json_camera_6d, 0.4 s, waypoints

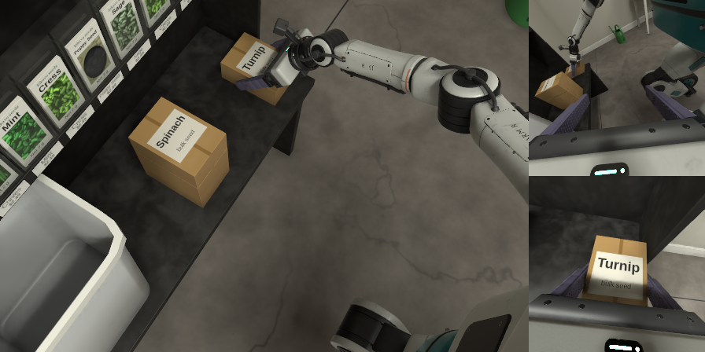R -23 -258 1155, -58 -3 81, 52 -78 34, 104. L -8 316 699, 39 -49 78, 74 67 5, 128. Camera 992, 3 -38 -92
{"right": {"position": [-0.023, -0.258, 1.155], "rotation": [-0.624, -0.623, -0.472, 0.521, -0.782, 0.343], "gripper": 0.104}, "left": {"position": [-0.008, 0.316, 0.699], "rotation": [0.548, -0.561, -0.620, 0.742, 0.669, 0.051], "gripper": 0.128}}

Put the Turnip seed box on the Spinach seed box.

{"right": {"position": [-0.065, -0.239, 1.004], "rotation": [-0.624, -0.622, -0.473, 0.521, -0.782, 0.342], "gripper": 0.098}, "left": {"position": [-0.008, 0.316, 0.699], "rotation": [0.548, -0.561, -0.620, 0.742, 0.668, 0.051], "gripper": 0.128}}
